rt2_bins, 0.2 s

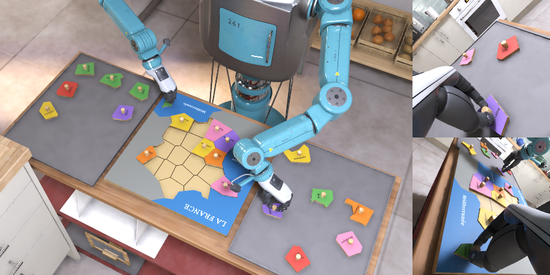R 371 -174 40, -2 1 -100, 48 88 0, 3, tips 15 33 124, 16 56 126, 7 45 63. L 588 302 36, 0 0 -100, 4 -100 0, 2, tips 15 -35 124, 16 -60 125, 6 -44 74. Base. Camera 1258 395 1281, -52 -25 -81, -45 90 1

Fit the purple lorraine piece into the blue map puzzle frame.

0 128 128 128 128 125 128 255 128 128 128 128 128 128 128 128 128 128 128 142 128 128 128 255 129 127 128 129 129 128 128 128 128 128 128 128
